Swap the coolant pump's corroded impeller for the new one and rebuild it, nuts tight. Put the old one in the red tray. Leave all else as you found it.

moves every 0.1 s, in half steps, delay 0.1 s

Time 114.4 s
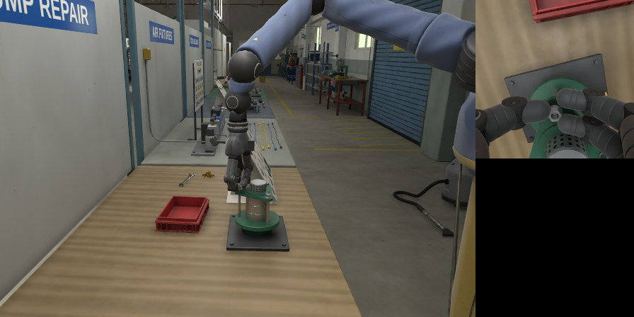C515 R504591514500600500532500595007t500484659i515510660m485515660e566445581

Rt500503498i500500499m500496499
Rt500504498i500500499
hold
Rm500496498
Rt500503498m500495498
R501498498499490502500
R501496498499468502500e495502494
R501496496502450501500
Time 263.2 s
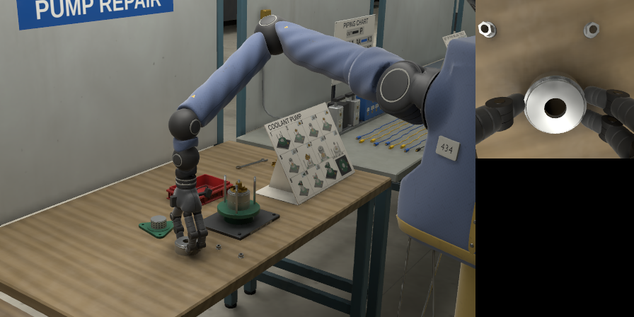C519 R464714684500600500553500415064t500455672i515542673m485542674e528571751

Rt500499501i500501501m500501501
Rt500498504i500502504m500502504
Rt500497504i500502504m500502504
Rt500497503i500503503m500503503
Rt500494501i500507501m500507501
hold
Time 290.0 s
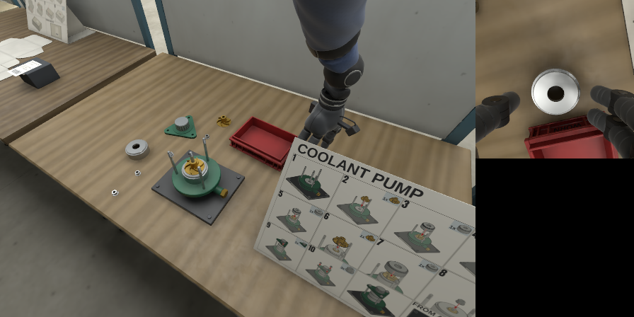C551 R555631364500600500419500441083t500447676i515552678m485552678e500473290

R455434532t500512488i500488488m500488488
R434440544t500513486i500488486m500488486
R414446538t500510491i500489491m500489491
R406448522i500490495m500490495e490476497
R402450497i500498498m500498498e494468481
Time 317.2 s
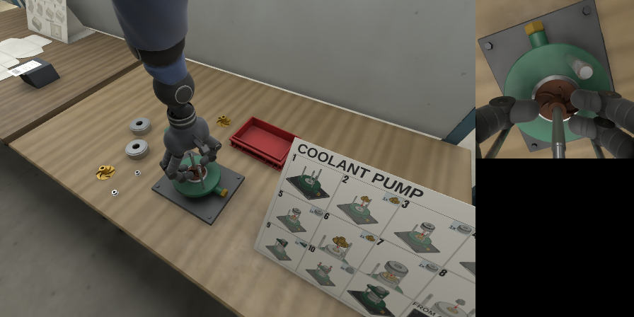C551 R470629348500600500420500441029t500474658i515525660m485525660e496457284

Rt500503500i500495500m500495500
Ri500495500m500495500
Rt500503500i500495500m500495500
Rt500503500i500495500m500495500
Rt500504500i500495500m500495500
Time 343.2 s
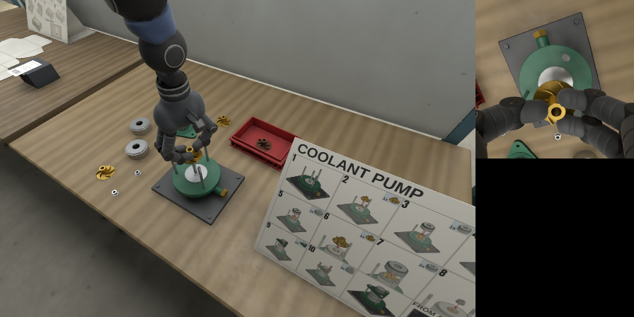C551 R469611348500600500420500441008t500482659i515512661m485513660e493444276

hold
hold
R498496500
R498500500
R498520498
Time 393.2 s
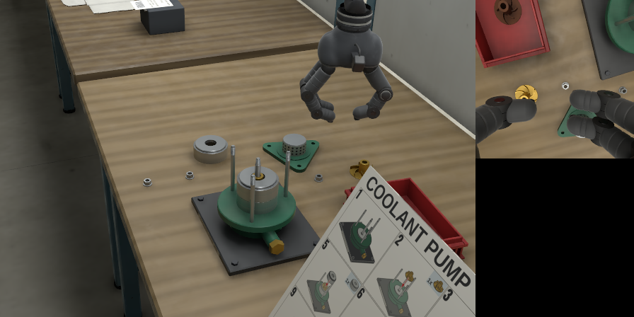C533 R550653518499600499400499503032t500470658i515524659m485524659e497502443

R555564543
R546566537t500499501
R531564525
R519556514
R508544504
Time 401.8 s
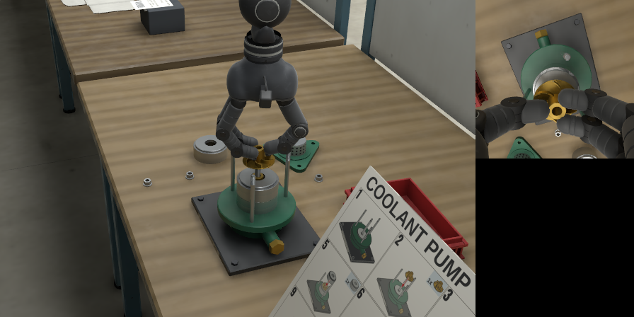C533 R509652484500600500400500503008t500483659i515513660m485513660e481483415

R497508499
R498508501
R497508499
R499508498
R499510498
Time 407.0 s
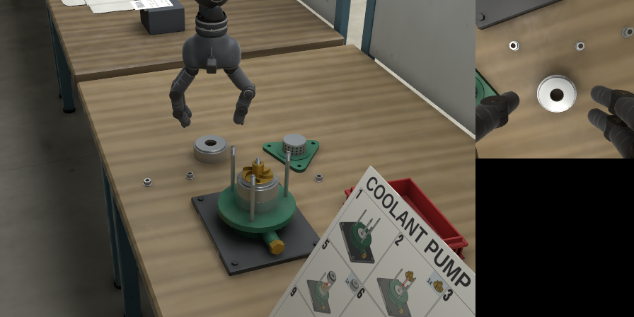C533 R487667542500600499400500503084t500446676i515552678m485553678e504522454

R490538511
R494530506
R495524503
R497512499
hold
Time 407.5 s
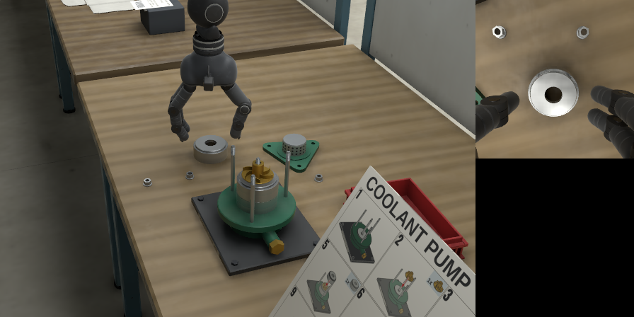C533 R486677545500600500400500503084t500446676i515552678m485553678e506530457

hold
hold
R501514497
R503530498
R501536497
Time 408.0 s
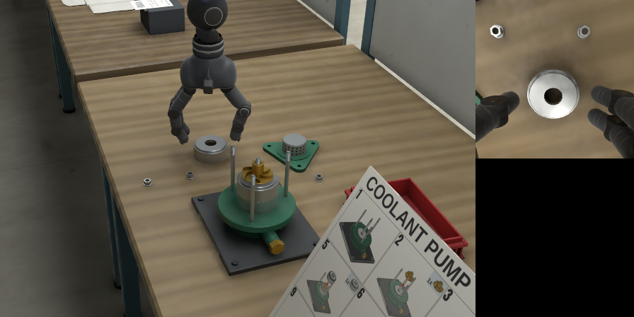C533 R486679545500600500400500503084t500446676i515552678m485553678e506532457

R499528498
R498514497
R498502497
hold
hold
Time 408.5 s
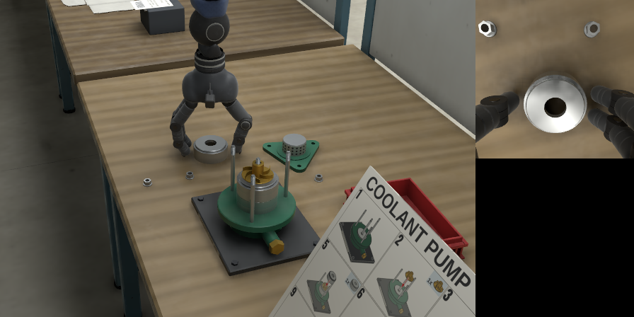C533 R486684545500600500400500503084t500446676i515552678m485553678e507535458

Rt500503500i500496500m500496500
Rt500504500i500495500m500495500
Rt500504500i500495500m500495500
Rt500505499i500495497m500495498
Rt500505497i500495495m500495496
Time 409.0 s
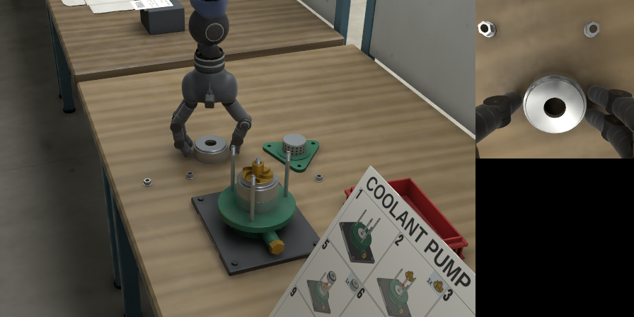C533 R486684545500600500400500503077t500449676i515548678m485549678e507535458

Rt500505495i500494493m500494493
Rt500504496i500495493m500495493
Rt500501500i500500501m500500501
Rt500509501i500496502m500497503
Rt500516499i500490501m500491501
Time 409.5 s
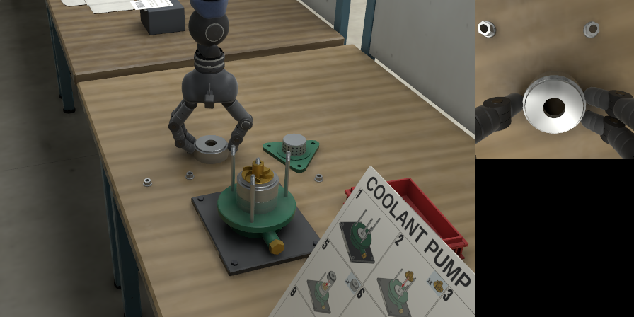C533 R486684545500600500400500503068t500453673i515543672m485543673e507535458

R497494499t500521496i500485498m500486498
R497484499t500519496
R499468498m500486497
R499454498
R498450497
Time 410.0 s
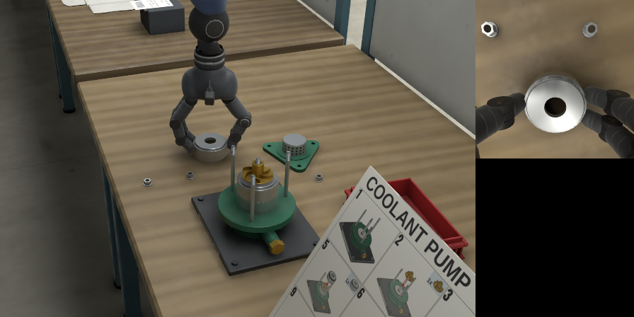C533 R487682545500600500400500503064t500456674i515542673m485542674e506533458

R498464497
hold
hold
hold
R499470496
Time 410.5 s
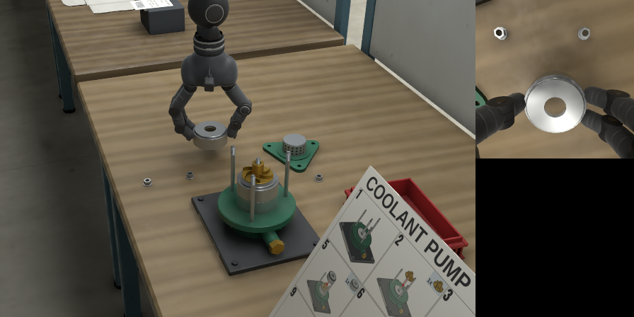C533 R486676545500600500400500503064t500456674i515542673m485542674e505528456

R501444487
R507422471
R514416452
R520414436
R525420429
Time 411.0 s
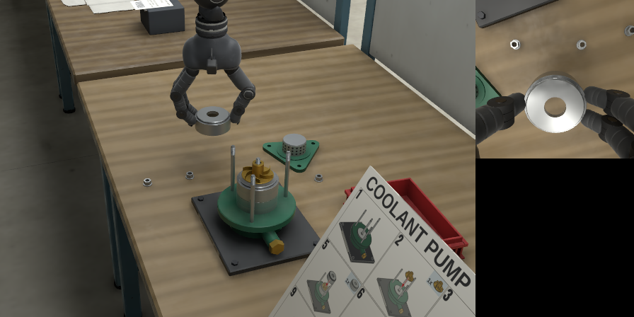C533 R488663539501600500400501503064t500456674i515542673m485542674e501513450

R526426423
R528432422
R529442416
R531456408
R533472402
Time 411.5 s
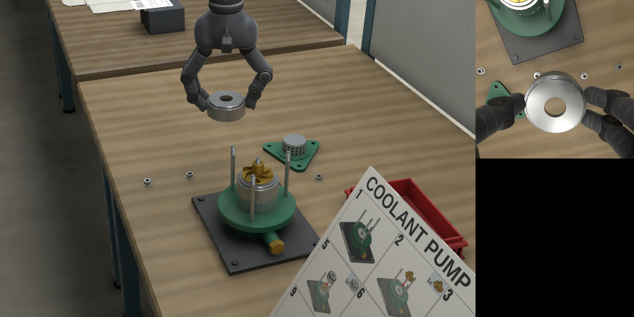C533 R496645520500600500400500503064t500456674i515542673m485542674e489490434

R535486400
R535494403
R532496407
R526496419
R520500436
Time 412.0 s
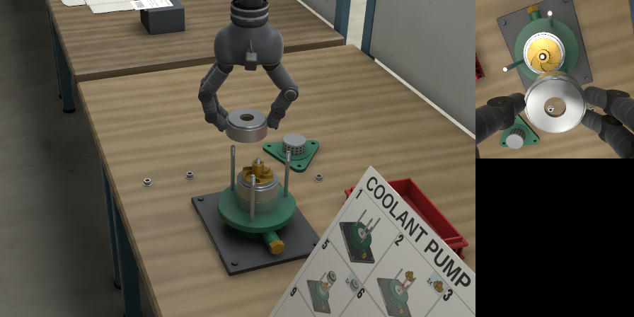C533 R505642495500600500400500503064t500455674i515542673m485542674e479479418

R514508455
R509514473
R502510489
hold
hold
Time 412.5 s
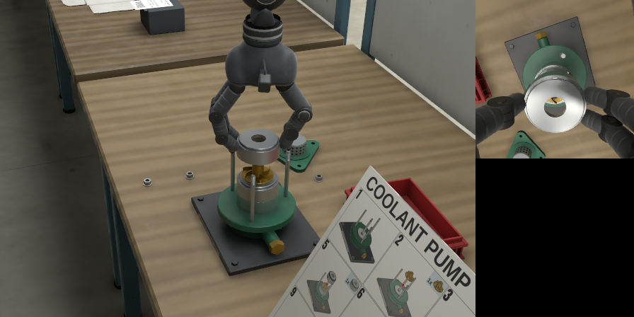C533 R509645484500600500400500503064t500455674i515542673m485542674e477478414

hold
hold
hold
R500520500
R500542500
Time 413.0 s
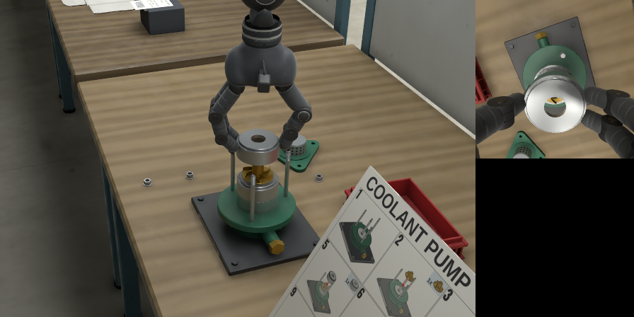C533 R508645484500600500400500503064t500455674i515542673m485542674e477478414

R498548501
R498538501
R497518499
hold
R496494498
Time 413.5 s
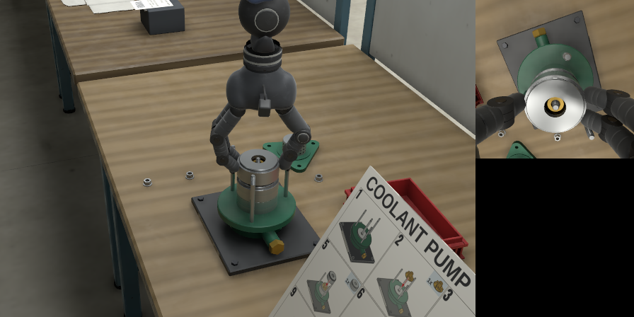C533 R509655485500600500400500503064t500455674i515542673m485542674e483485417

hold
hold
hold
R498498501
R497502499
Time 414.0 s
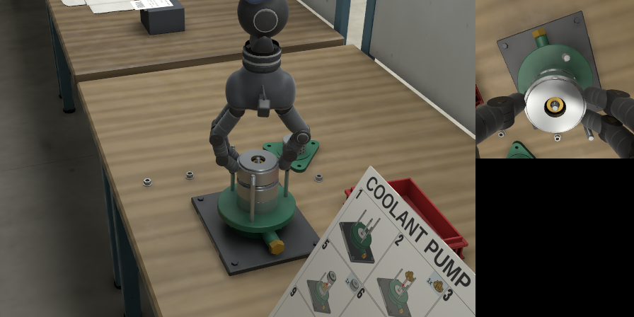C533 R509655485500600500400500503064t500455674i515542673m485542674e483485417

R497506499
R499508498
R499508498
R497508499
R497496499
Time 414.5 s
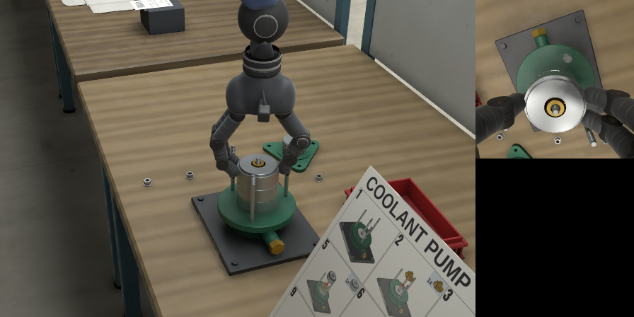C533 R509658485500600500400500503064t500456674i515542673m485542674e484486418

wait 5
Rt500517496i500488498m500489498
Rt500508498i500494499m500495499
Rt500500501i500500501m500500501
Rt500498503i500502503m500502503
Rt500497503i500501504m500502504
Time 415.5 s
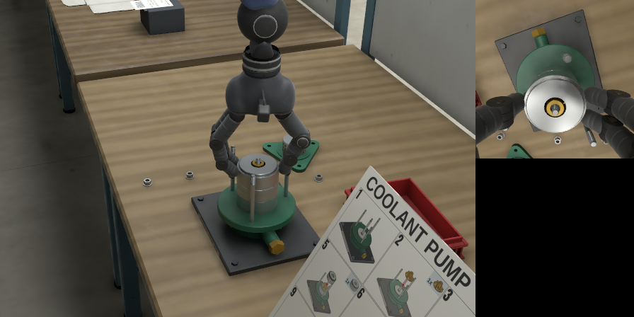C533 R509657485500600500400500503067t500454674i515543674m485543674e484486418

Rt500497502i500503504m500503503
Rt500494500i500507502m500507501
Rt500495500i500507501
Rm500505500
Rt500498500
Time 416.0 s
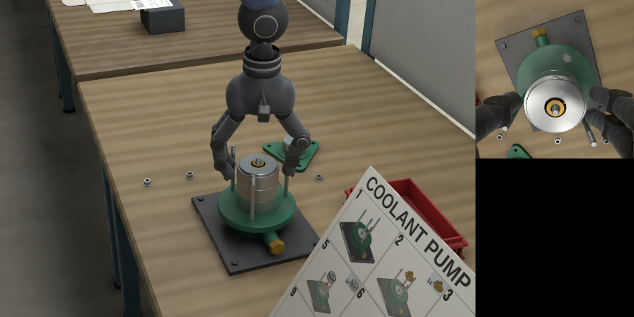C533 R509657485500600500400500503081t500447677i515551678m485550678e484486418

hold
hold
Rm500501500
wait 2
R497484499
R497464499
R497448499
R497444499
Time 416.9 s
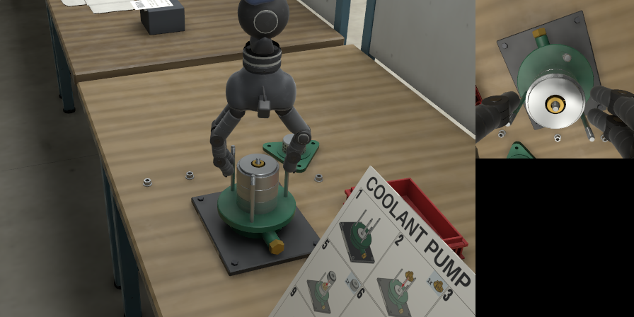C533 R509654485500600500400500503083t500446677i515552678m485552678e482484417

R497458499
R499480498
hold
hold
R491484504t500502500i500498500m500498500
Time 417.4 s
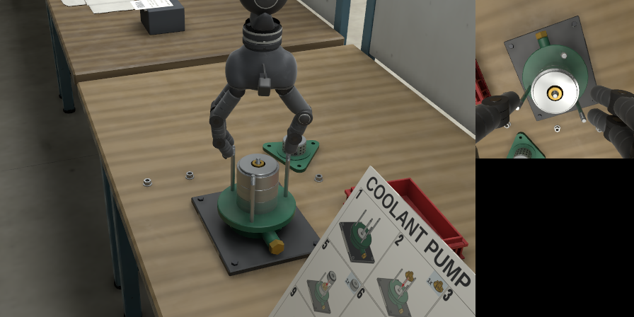C533 R509647484500600500400500503083t500446677i515552678m485552678e478479415

R482470509t500510494i500490493m500490494
R466472517t500512490i500488489m500488490
R450484526t500512487i500487484m500487485
R441492534501498502500t500512487i500488488m500488488
R436496537i500489493m500489492
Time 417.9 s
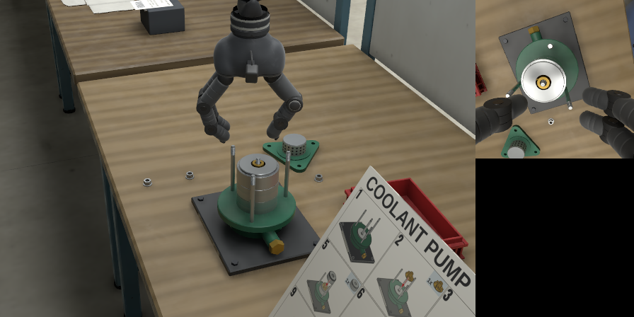C533 R502642488500600500400500503057t500459667i515538667m485539667e476477415

R433498539500498500500t500506496i500490498m500490497
R430498539500496500500i500494499m500494499
R431502538t500503500i500495500m500495500
R433506537t500505500i500496500m500495500
R435514536501498502500t500506500
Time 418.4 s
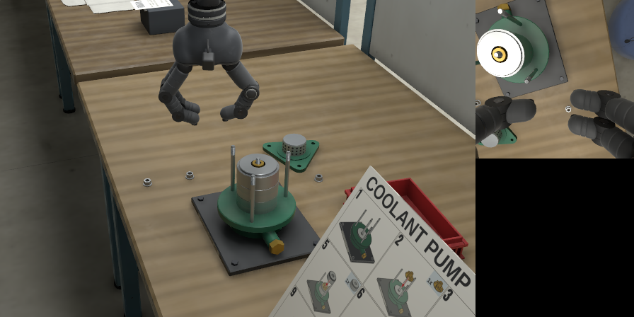C533 R486642498500600500400500501034t500469658i515525660m485525660e479478420

R437522534m500498500
R440534532500498500500t500504500
R444542532500498500500t500500499i500498499m500498499
R449548528t500502500i500499500m500500501
R450552526500498500500t500501500i500498500m500498500
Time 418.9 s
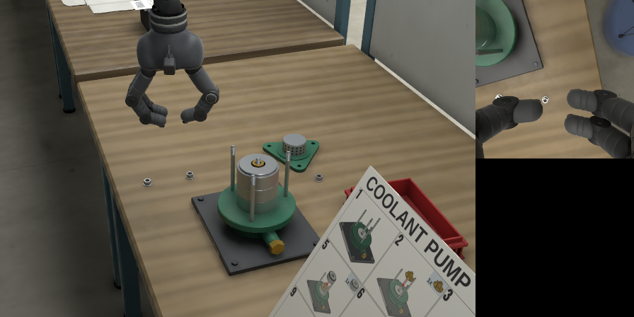C533 R470650507500600500400500499023t500476658i515522660m485522660e488488430

R452554525i500501500m500501500
R455556522i500501500
R460558519m500501500
R468562514500498500500
R476564511
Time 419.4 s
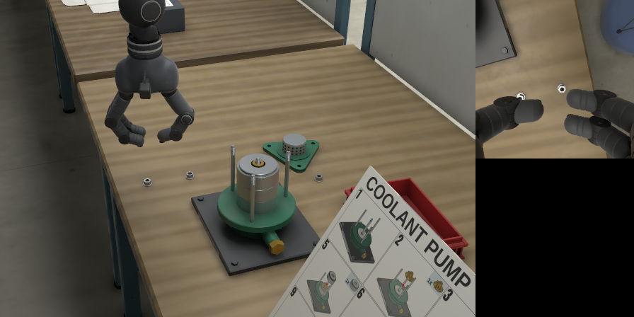C533 R459665514500600500400500498023t500477658i515522660m485522660e498506443

R484562505
R492558503
R496552501
R496544498
R496532498
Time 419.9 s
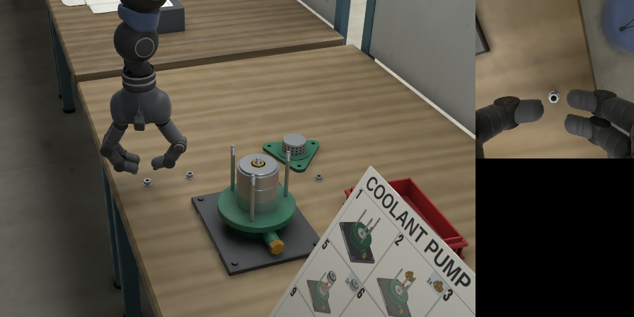C533 R456681515500600500400500497023t500477658i515522660m485522660e504523451

R496518498
hold
R499498498
hold
hold
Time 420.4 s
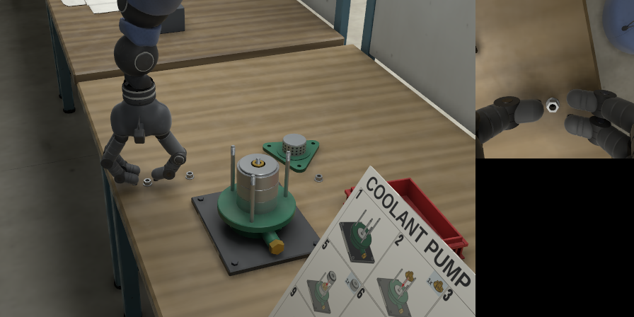C533 R456686515500600500400500497023t500477658i515522660m485522660e505527452

R499502498
R501506497
R501508494
R501508494
R501508497
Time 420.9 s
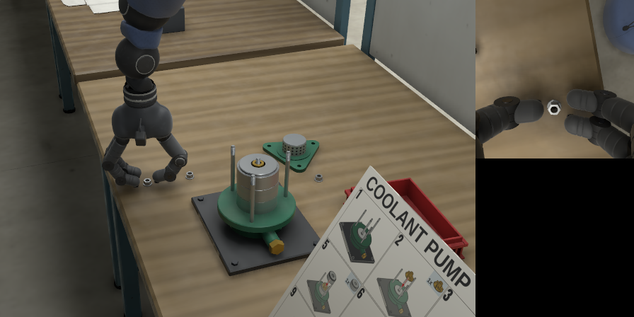C533 R456688515500600500400500497023t500477658i515522660m485522660e505527453

R499508498
R499508498
R499508498
R497508499
R499496498
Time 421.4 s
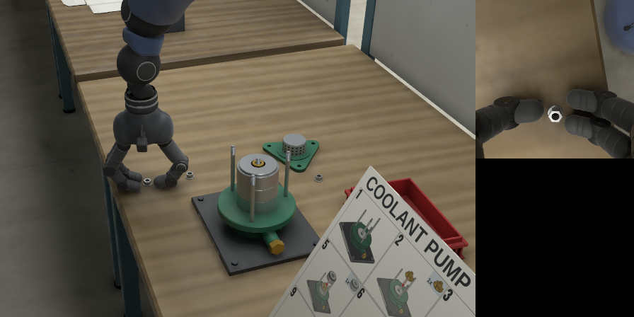C533 R456691515500600500400500497022t500477658i515521659m485522660e506529453

R499496498t500500501
hold
hold
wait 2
Rt500504500i500496500m500496500
R497496499t500505500m500495500
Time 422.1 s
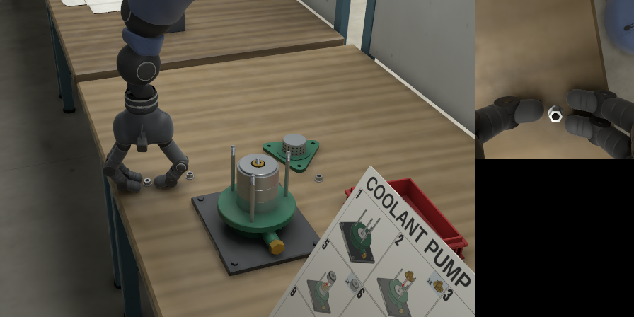C533 R456691515500600500400500497022t500477658i515522660m485522660e506529453

Ri500495500
Rt500503500i500496500m500495500
Rt500503500i500496500m500495500
Rt500503500i500496500m500495500
Rt500499500i500496500m500500499
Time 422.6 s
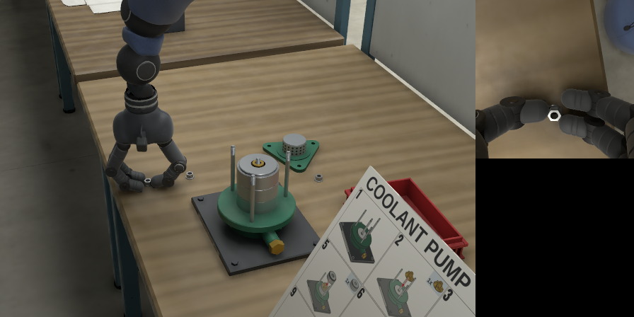C533 R456690515500600500400500497010t500483659i515515660m485515660e506529453

Ri500496500m500500499
Ri500495500
hold
Rt500502499i500501500
Rt500504498i500500499m500498499
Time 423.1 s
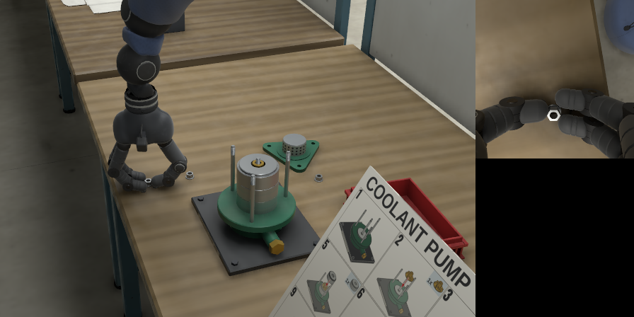C533 R456690515500600500400500497008t500482659i515509660m485515660e506529453

Rt500506500i500497500m500496500
Rt500501500i500499500m500499500
Rt500502499i500499500m500497499
Rt500504497i500498499m500495497
hold
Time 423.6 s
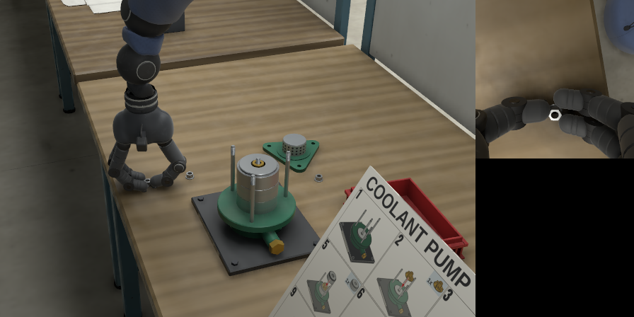C533 R456690515500600500400500497006t500483659i515508659m485516661e506529453

Rt500505497i500497499m500494497
hold
Rm500493497
Rt500505498
R499494498
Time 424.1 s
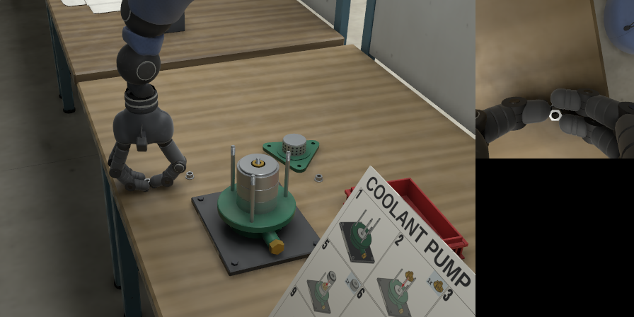C533 R456690515500600500400500497004t500484659i515505658m485516661e506529453

R499492498
R497486499
R496480498
R498468497
R498460497
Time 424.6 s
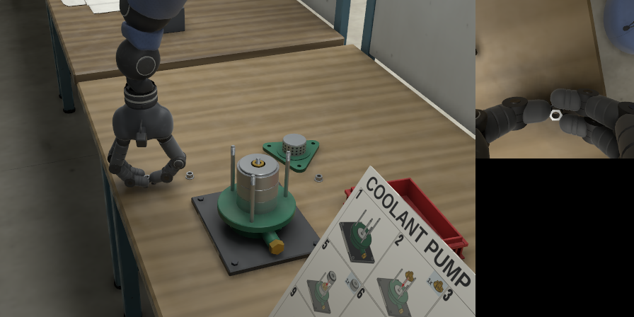C533 R456687515500600500400500497004t500484659i515505658m485516661e505527453

R497470499
R497486499
hold
hold
R499470498
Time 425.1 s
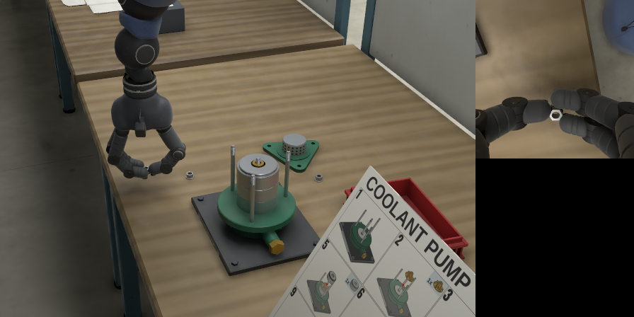C533 R456683515500600500400500497004t500484659i515505658m485516661e504523451

R501438497500498500500
R511410491502492499500
R522400483500486500500
R540398474500480500500
R556404468500472500500
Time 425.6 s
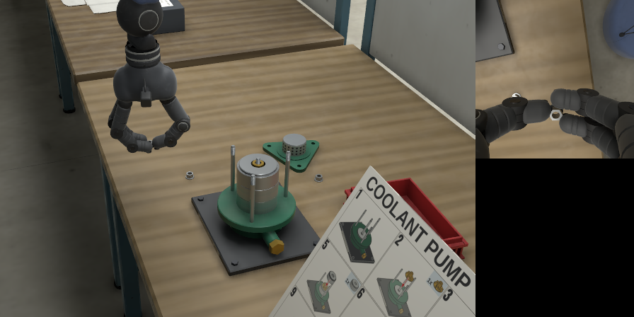C533 R461662512500600500401501488004t500484659i515505658m485516661e496500441

R566412462500466500500
R572418460498464501500
R580434455498460501500
R590452451500456500500
R594472446500452500500
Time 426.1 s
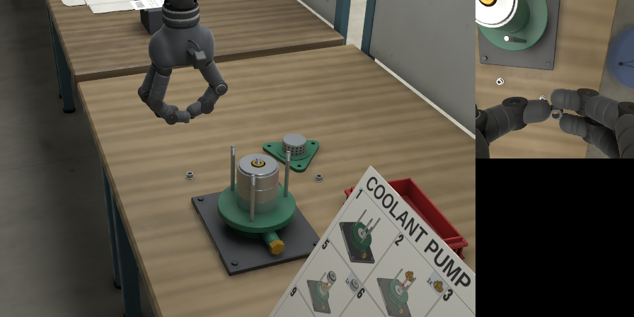C533 R479644503500600500409500459004t500484659i515505658m485516661e483481427

R594486446500452500500t500504498m500492495
R582496453501458497500
R567502463501466497500
R543510474499478498500
R525516484499486498500
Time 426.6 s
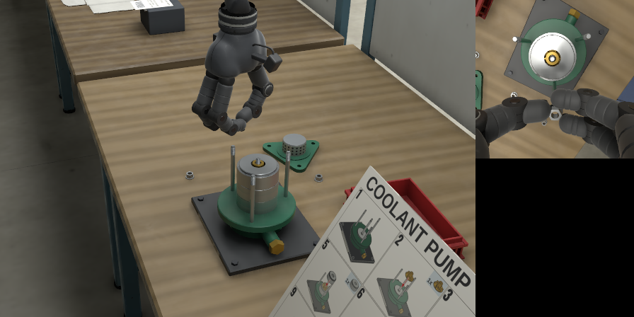C533 R500643491499600500430500429004t500484659i515505658m485516661e476474420

R510514493
hold
hold
hold
hold
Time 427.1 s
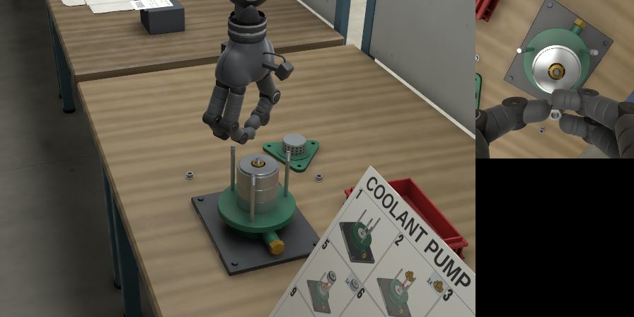C533 R503645490500600500433500426004t500484659i515505658m485516661e477475421

R513496487
R527496475
R534500468
R531506468
R520516480
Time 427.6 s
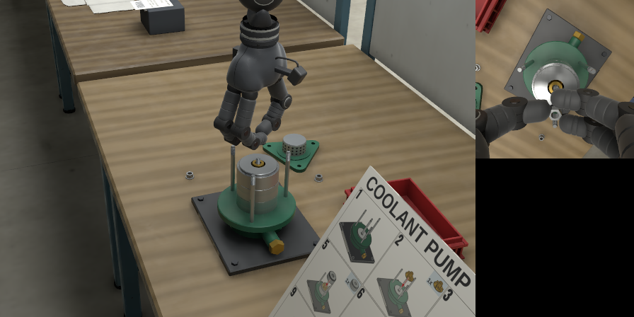C533 R509646484500600500433500426004t500484659i515505658m485516661e477475419

R504524492
R497526499
R497520499
R497508499
R497500499
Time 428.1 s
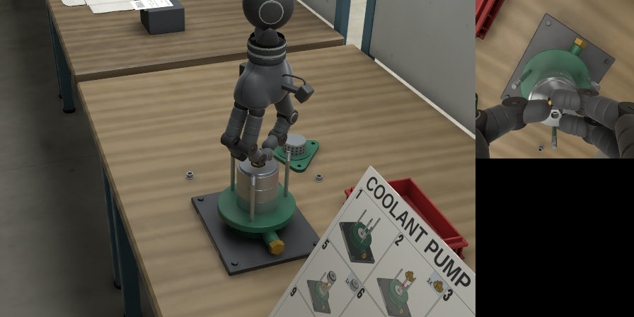C533 R510652483500600500433500426004t500484659i515505658m485516661e479478420

hold
hold
R498498501
R498500501500498500500
R498504501
R497506499
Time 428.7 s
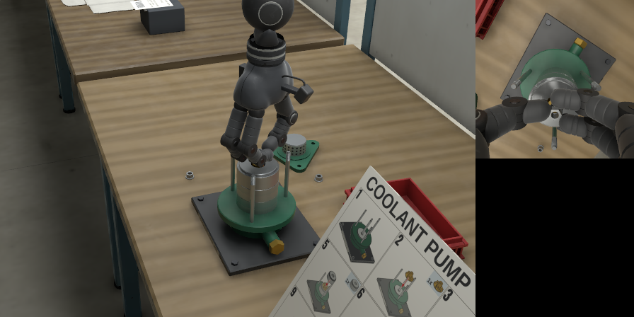C533 R510652483500600500433500425004t500484659i515505658m485516661e480479421

R497508499
R499508498
R499508498
R500494500
R500492500
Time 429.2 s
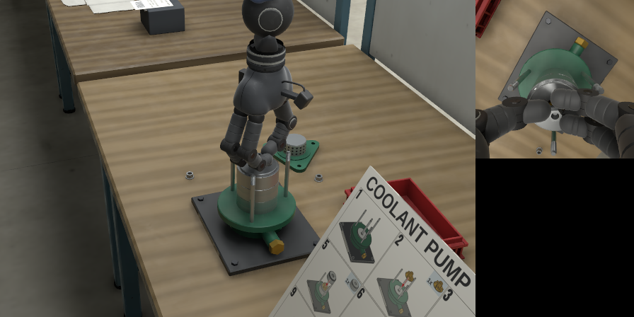C533 R510654483499600500434500425003t500485659i515505658m485516660e481480421

Rt500504498i500499500m500492497
hold
hold
hold
R497494499502532499500
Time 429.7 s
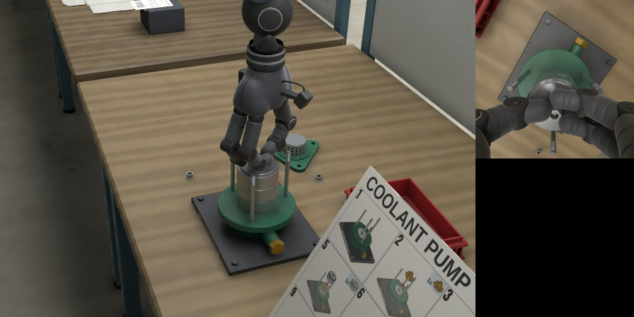C533 R510654483500600500434500425002t500485659i515504658m485516661e481480421

R496498498502566499500t500505497i500498499m500490495
R495498496500580500500t500506497
R492500496499580503500i500498499m500489494
R492500498501580502500
R493498500500574500500m500488494
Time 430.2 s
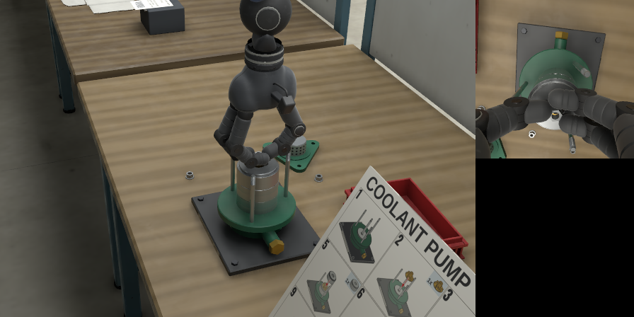C533 R509654483500600501403500475001t500486659i515502657m485516661e481483415

R494496499500548500500
hold
hold
hold
Rt500504498m500494497
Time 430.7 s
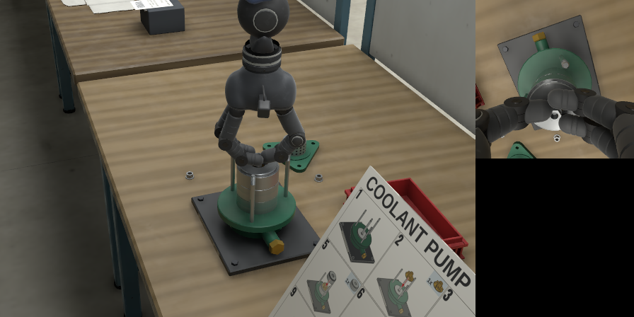C533 R508654483500600501400500503001t500486660i515502657m485515661e482485414

Rt500500499m500499500
Rt500498500i500502500m500502500
Rt500497500i500503500m500503500
Rt500496500i500505501m500504500
R497496499t500493499i500513501m500508499
Rt500486499i500516501m500514499
Rt500482501i500523504m500521508
